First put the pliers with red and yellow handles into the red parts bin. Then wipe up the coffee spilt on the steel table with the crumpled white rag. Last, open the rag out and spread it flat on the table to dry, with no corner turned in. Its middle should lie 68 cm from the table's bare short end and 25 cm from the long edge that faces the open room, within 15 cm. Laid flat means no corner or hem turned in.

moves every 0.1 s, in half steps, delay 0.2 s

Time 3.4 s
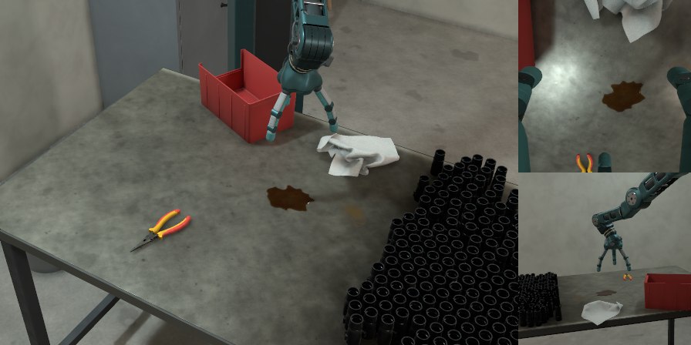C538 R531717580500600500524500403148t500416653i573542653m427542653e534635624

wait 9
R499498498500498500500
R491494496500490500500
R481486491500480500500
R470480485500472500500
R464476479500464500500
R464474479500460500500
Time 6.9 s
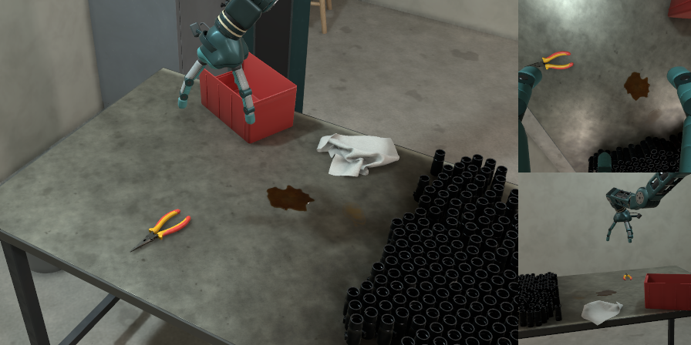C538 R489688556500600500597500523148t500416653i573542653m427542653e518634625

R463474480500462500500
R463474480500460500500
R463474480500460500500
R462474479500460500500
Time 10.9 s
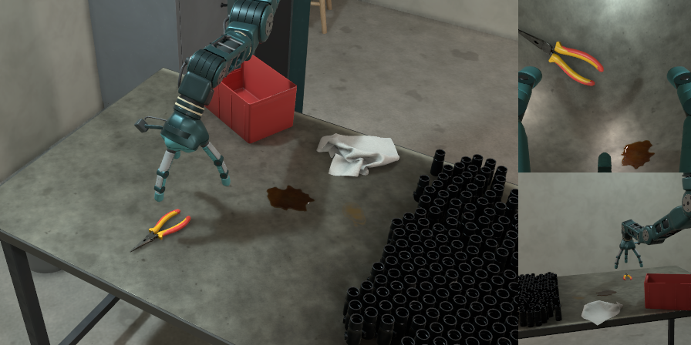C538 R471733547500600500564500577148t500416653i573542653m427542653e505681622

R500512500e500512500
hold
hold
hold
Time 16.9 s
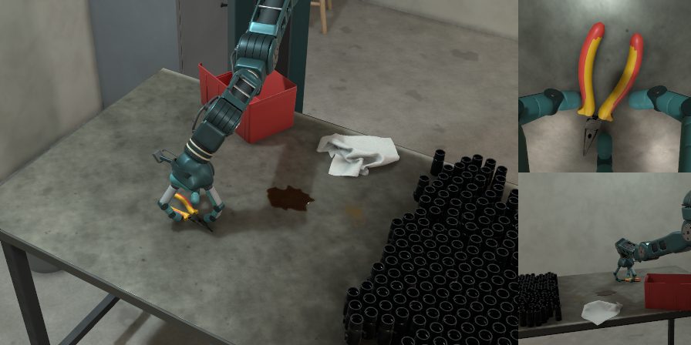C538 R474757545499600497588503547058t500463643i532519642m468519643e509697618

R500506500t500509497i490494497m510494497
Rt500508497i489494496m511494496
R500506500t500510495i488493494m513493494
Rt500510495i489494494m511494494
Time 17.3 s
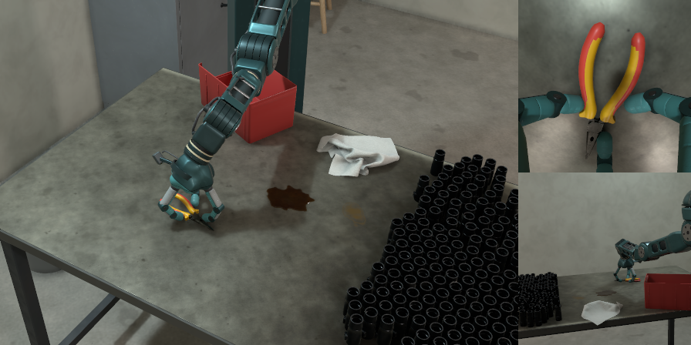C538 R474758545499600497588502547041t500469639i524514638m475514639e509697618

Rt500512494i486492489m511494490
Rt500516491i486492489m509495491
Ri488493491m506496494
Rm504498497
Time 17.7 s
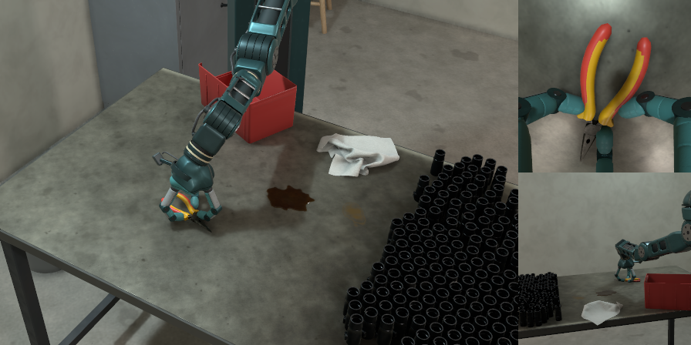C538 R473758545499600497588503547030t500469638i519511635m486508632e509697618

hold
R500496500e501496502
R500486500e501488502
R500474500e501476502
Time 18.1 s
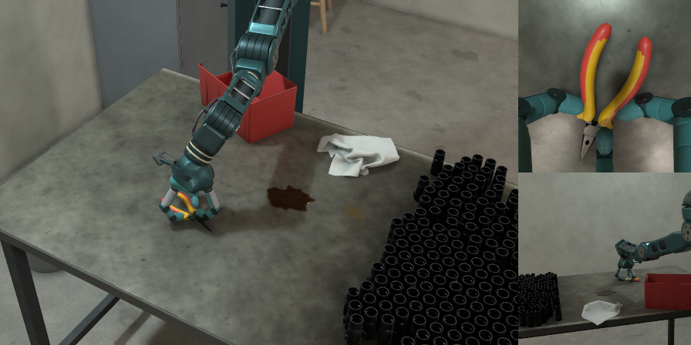C538 R474758545499600497588503547029t500469638i519511634m486508631e509697618

R500462500e500466500
R501454502e501464502
R500448500e501462502
R500454500e500462500
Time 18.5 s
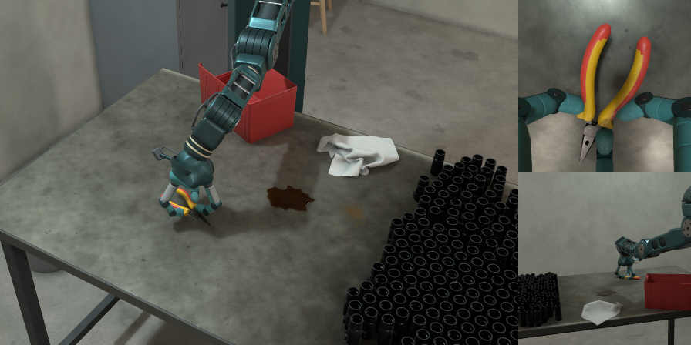C538 R474752545499600497588502547029t500469638i519511634m486508630e509691618

R500460500e500464500
R500466500e501464502
R500466500e501464502
R500464500e501464502
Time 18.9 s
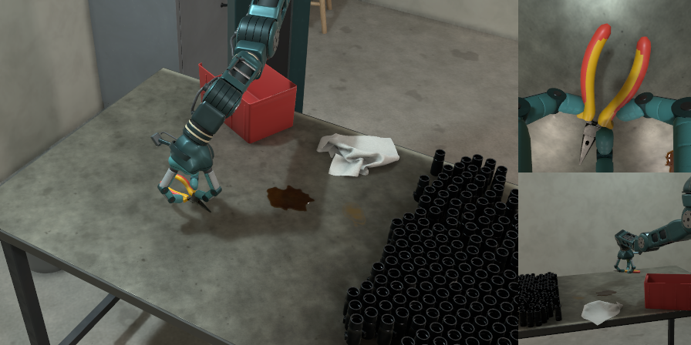C538 R474743545499600497588502547029t500469638i519511634m486508630e509683618

R500462500e501466502
R501464502e501466502
R501462502e501462502
R500460500e500458500
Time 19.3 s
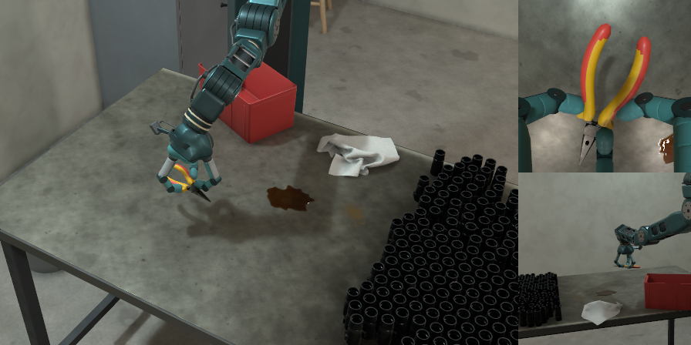C538 R474736545499600497588503547029t500469638i519511634m486508630e509676618

R500460500e500460500
R500460500e500462500
R500462500e501464502
R500464500e500464500
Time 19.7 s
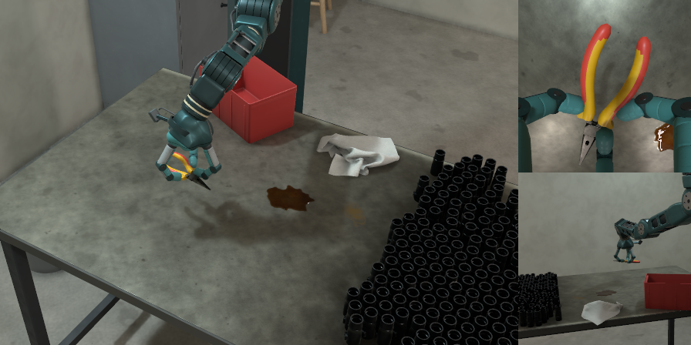C538 R474727545499600497588502547029t500469638i519511634m486508630e509667618

R500466500e501466502
R500468500e501466502
R500464500e501466502
R501462502e501466502
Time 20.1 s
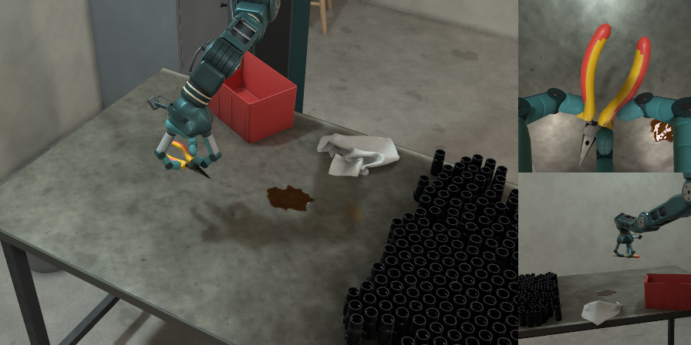C538 R474720545499600497588502547029t500469638i519511634m486508630e509660618

R501462502e501464502
R500462500e500460500
R500464500e500462500
R500462500e500464500
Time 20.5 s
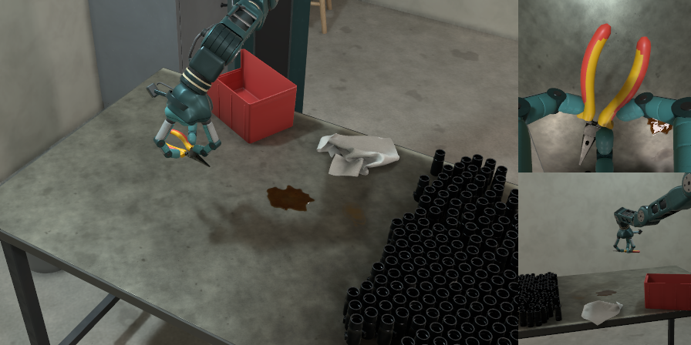C538 R474712545499600497588502547029t500469638i519511634m486508630e509652618

R500464500e501466502
R500466500e500466500
R501472502e500466500
R501482502e500468500
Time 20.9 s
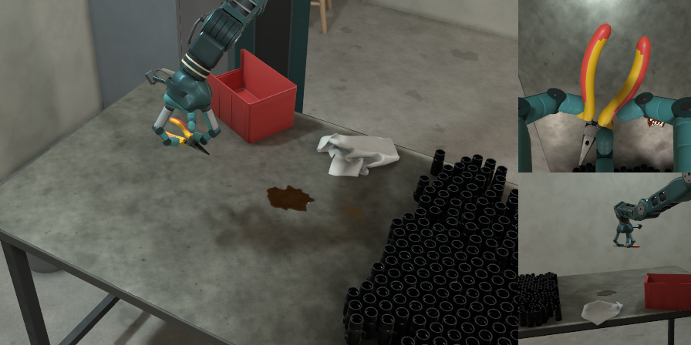C538 R474705545499600497588502547029t500469638i519511634m486508630e509645618

hold
R500498500
hold
hold
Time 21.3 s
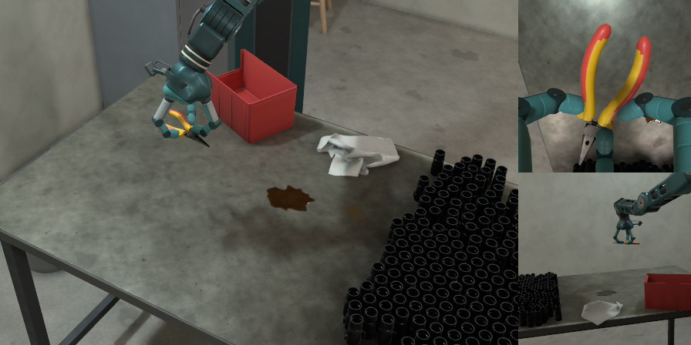C538 R474702545499600497588502547029t500469638i519511634m486508630e509641618

hold
R506500522
R515504545502500499500
R523512570505500497500
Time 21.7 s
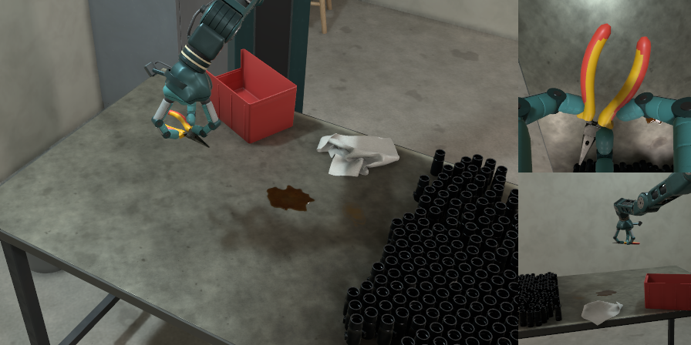C538 R474702545499600497588503547029t500469638i519511634m486508630e510644619

R529510585504500495500
R532512597506500494500
R533512603506500494500
R533514606509498495500
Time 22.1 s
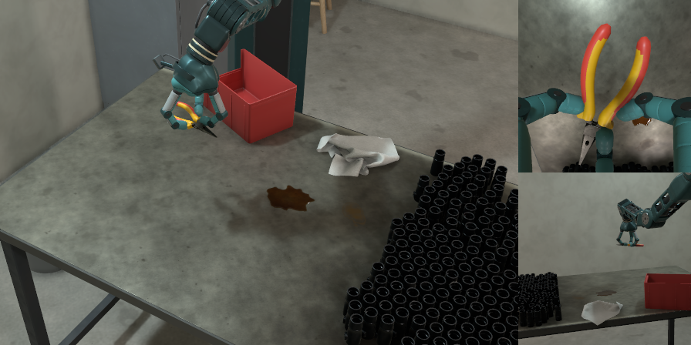C538 R479704560501600499588500547029t500469638i519511634m486508630e513665632

R533516606509498495500
R534514605508500493500
R534514605508500493500
R534516605509500495500
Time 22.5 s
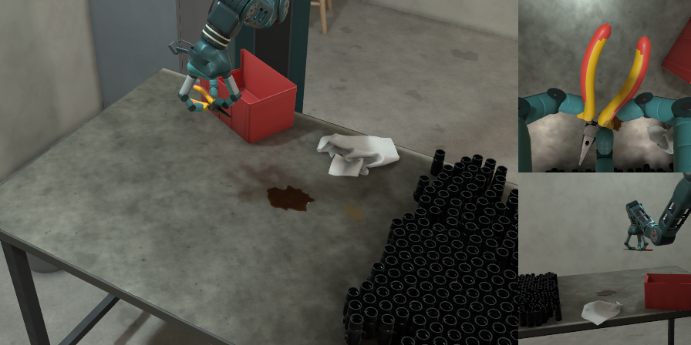C538 R486707582504600503588495547029t500469638i519511634m486508630e517680647

R534516605509500495500
R533516606508500493500
R533514606508500493500
R533514603509500495500
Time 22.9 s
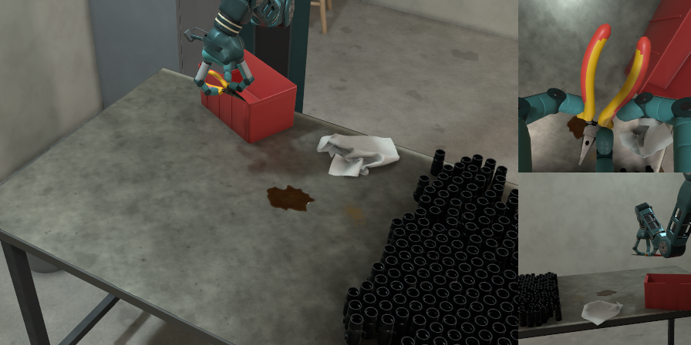C538 R494710605509599507588489547029t500469638i519511634m486508630e522689663

R534516605509500495500
R534516605508498493500
R534516605508498493500
R530526594507500496500
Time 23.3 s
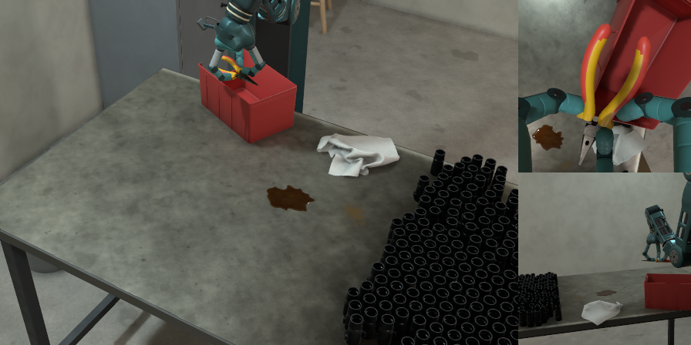C538 R501714627512599512587484547029t500469638i519511634m486508630e528694681

R524546576505500497500
R516570551
R508588521503500498500
R500594504
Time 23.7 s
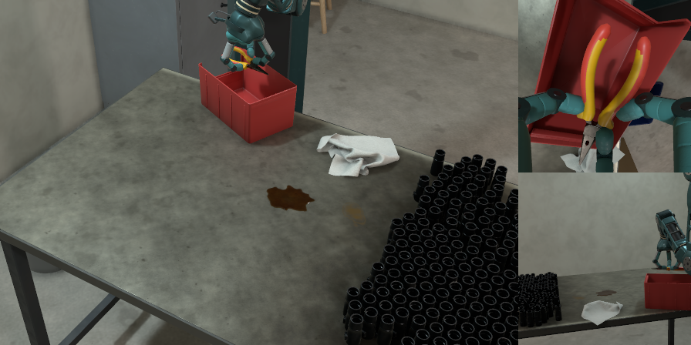C538 R507721645516598515586479547029t500469638i519511634m486508630e535695700

R499594498
R500590500498500501500
R500582500
R501566502
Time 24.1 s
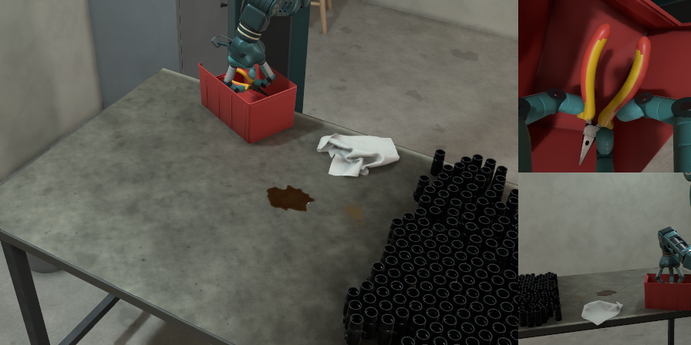C538 R508741647517597517586477546029t500469638i519511634m486508630e537694706

R500540500
R499518498
hold
hold
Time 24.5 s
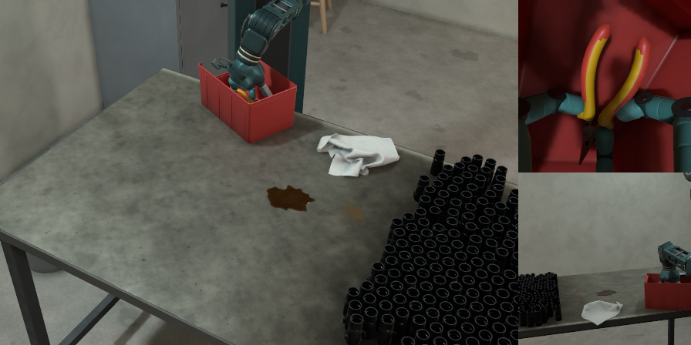C538 R508754647516597516586478546029t500469638i519511634m486508630e538694707

hold
hold
Rt500515492i491495495m502499500
R500496500t500508497i499499501m495503505
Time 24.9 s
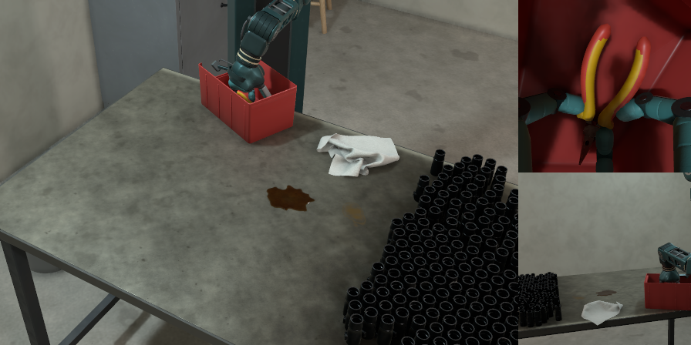C538 R508754647516597516586478546029t500469638i519511634m486508630e538694707

R500494500t500499501i508505506m486508509
R500490500t500497501i512507507m483510510
R500472500t500497500i512507505m484509507
R500450500i507504502m492504503
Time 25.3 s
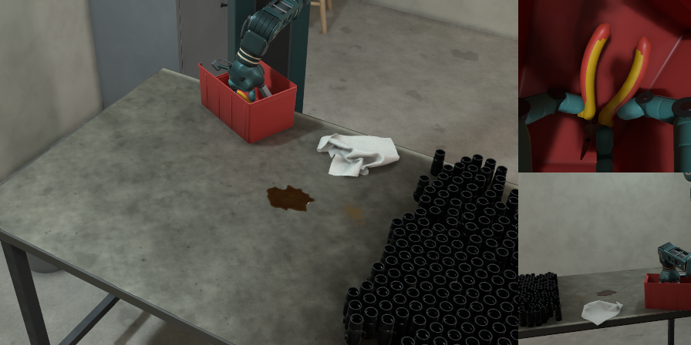C538 R508753647516597516586478546039t500468640i523513638m478512637e538694708

R500426500t500499500i502501500m498501500
R500410500
R500404500
R502404499t500500501
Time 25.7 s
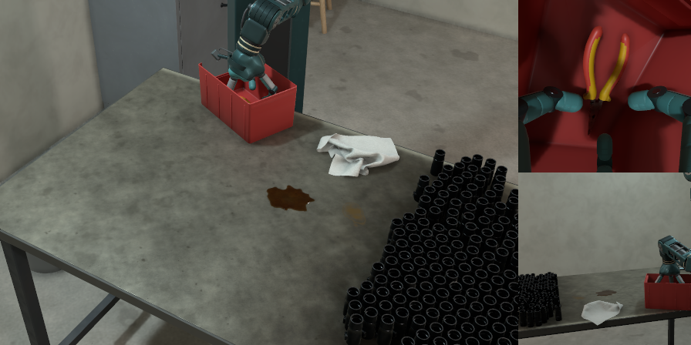C538 R508741647516598515586479546056t500465640i532518641m468518641e537694706

R508408493502498499500t500499501
R519420484501494497500t500499501
R540454462500488496500
R561486443500484496500
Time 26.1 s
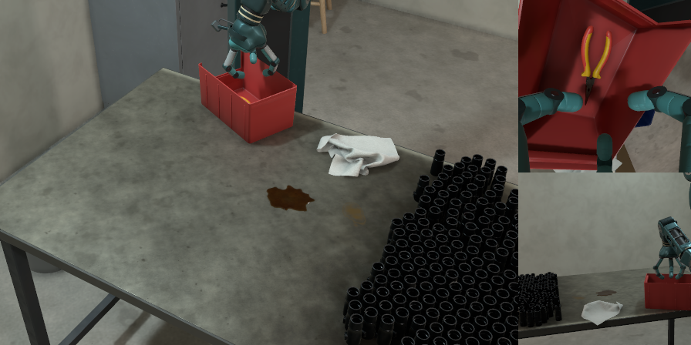C538 R509721646516598515585479547056t500465641i532518641m468518641e533695697

R571504435497480495500
R572506434497480495500
R572508434497480495500
R570506438496480493500
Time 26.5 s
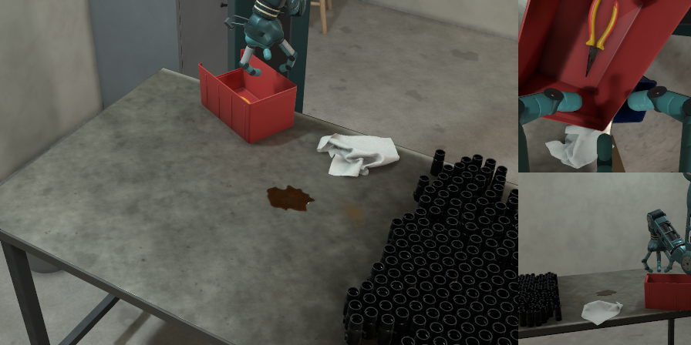C538 R521718634516597516578477558056t500464641i532518641m468518641e532695688

R558506449496484493500
R540504462497490495500
R521502481499494498500
R506500494
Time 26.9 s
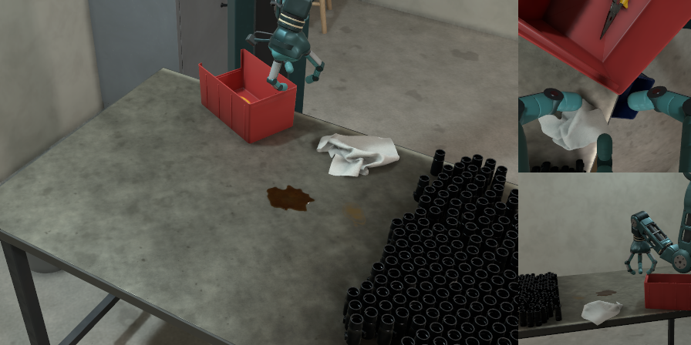C538 R535719622518597517569476568056t500464641i532518641m468518641e534694680

hold
hold
R500500500
hold
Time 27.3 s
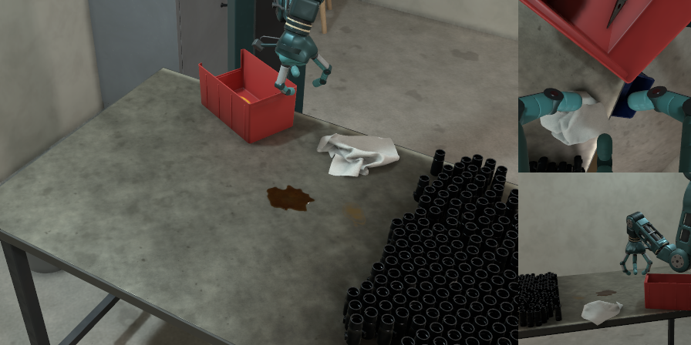C538 R537719621518597517568476569056t500464641i532518641m468518641e534694679

Rt500489505i508505505m492505505
Rt500465508i529517509m471517509
Rt500443500i548528502m452528502
Rt500444490i547527493m453527493
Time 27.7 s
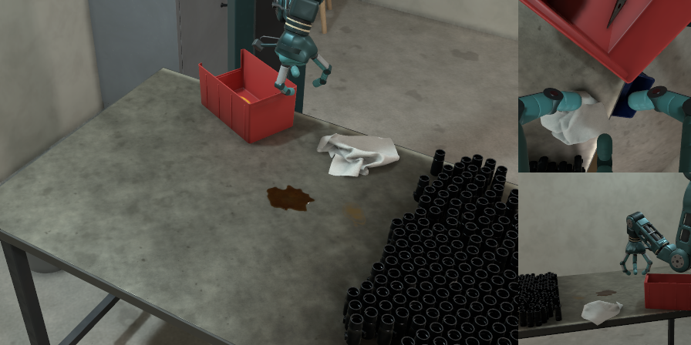C538 R537719621518597517568476569069t500457645i537521644m463521645e534694679

Rt500466488i535520487m465520487
hold
Rt500495496
hold
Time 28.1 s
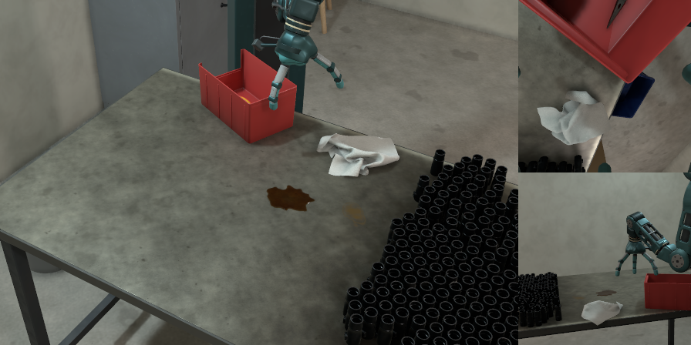C538 R537719621518597517568476569148t500395638i590552640m410552640e534694679

R505502497t500504504i497498502m503498502
R531512474502492499500t500511509i492495506m508495506
R559524451505482497500t500512510i489494508m511494508
R574536440509478495500t500511508i490494507m510494507
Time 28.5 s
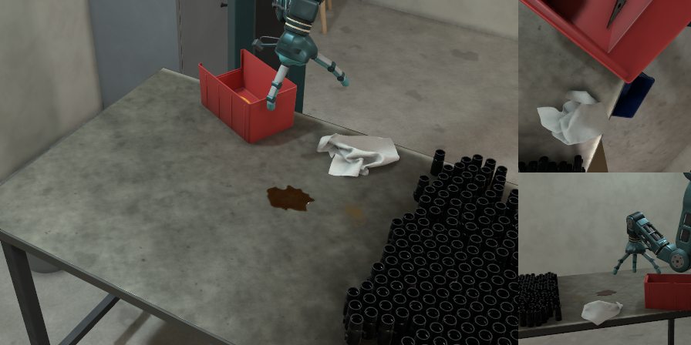C538 R538719620518597517568476569148t500395638i592553639m408553639e534694677

R576542441513478495500t500509506i492495506m508495506
R576544443514480496500t500509505i490494507m510494507
R573542447511480496500t500508504i490494506m510494506
R559536458510484497500t500507503i489494504m511494504
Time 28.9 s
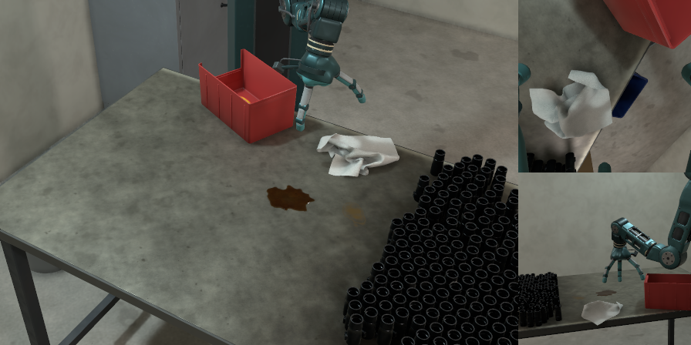C538 R553727608517595528555468577148t500410649i580546648m419547647e540690664

R543526470507488496500t500506502i490494502m510494502
R523514484503494498500t500506500i490494500m510494500
Rt500506500i490494500m510494500
Rt500507500i497498500m504498500
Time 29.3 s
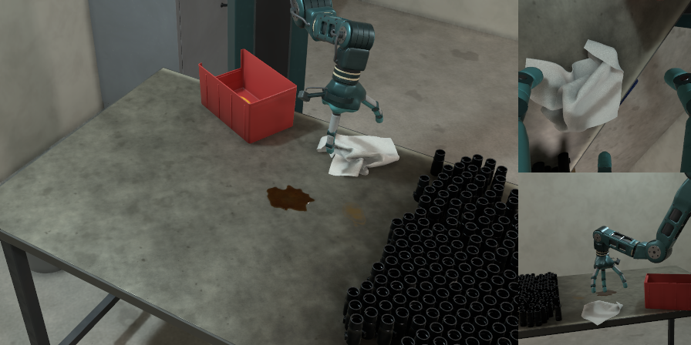C538 R564734600516592537546460580140t500419653i567538653m433539653e544685655

Rt500509500i497498500m504498500
Rt500504500i499499500m502499500
Rt500506502i484491501m516491501
Rt500497500i499500500m501500500
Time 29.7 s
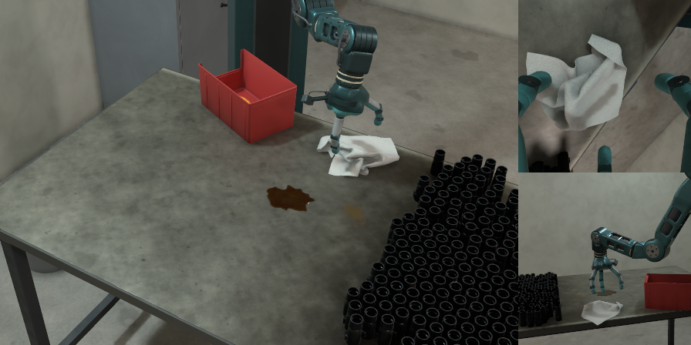C538 R564734600516592536546461580123t500429653i560535653m440534652e544685655

Rt500499499i505503499m495503499
R502502499496504498500t500494498i513507499m487507499
R503504498491512493500t500496499
R504508500486518492500
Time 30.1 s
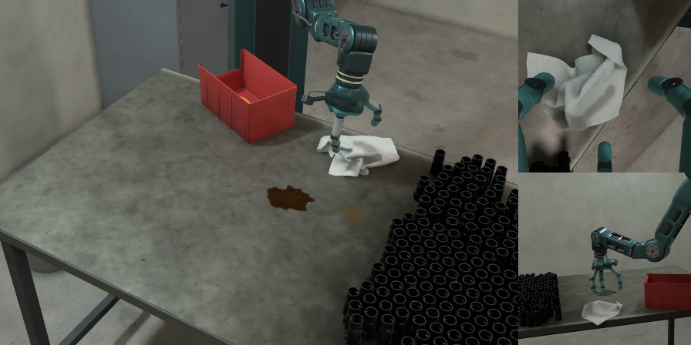C538 R564734600516592536546461580120t500429653i558534653m442533653e544685656

R507510500482524490500
R510512501479526489500
R510512501479528489500
R510512501479528489500
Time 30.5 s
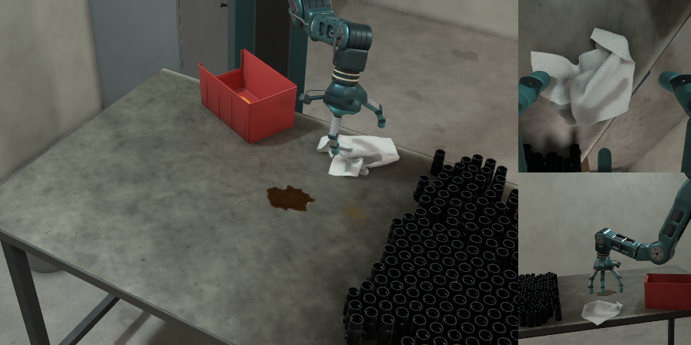C538 R566736599526594523555466577133t500425652i565537653m436537652e542689663

R510514501479528489500
R507528500483522491500
R505546501489514493500
R504556500495508496500
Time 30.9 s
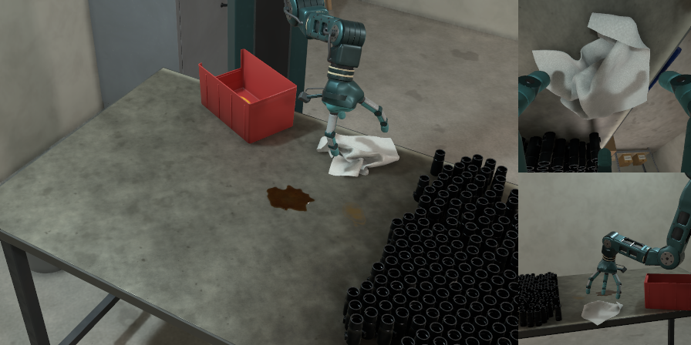C538 R568739599536593502567473569133t500425652i565537653m436537652e540692673

R502558499497504499500
R495540496498494501500t500498500i502501500m498501500
R488516495499484503500t500500501i501500500m499500500
R480512493503474505500t500492500i505503500m495503500
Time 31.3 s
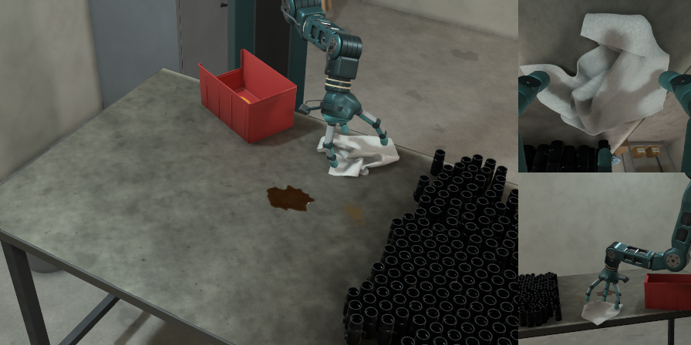C538 R569750598538592496570474567132t500426652i565537653m436537652e539693675

R476510486504468507500t500492500i501500500m499500500
R473512486506466506500t500488498i504502500m496502500
R472512489504466507500t500489498i501500500m499501500
R472514491505468509500t500490498i504503500m495503500
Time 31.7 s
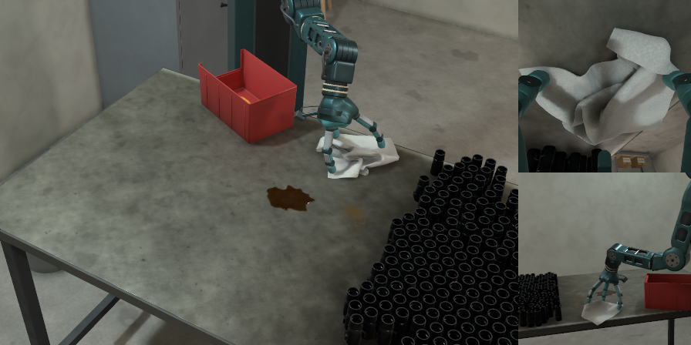C538 R565750596533594502557478579140t500421653i568539653m432539652e538692672

R473516490504470507500t500493497i501500500m499500500
R474518492504472507500i504502499m496502499
R473520493504474507500i501501500m499501500
R473522493504476507500t500499499i506503497m494503497
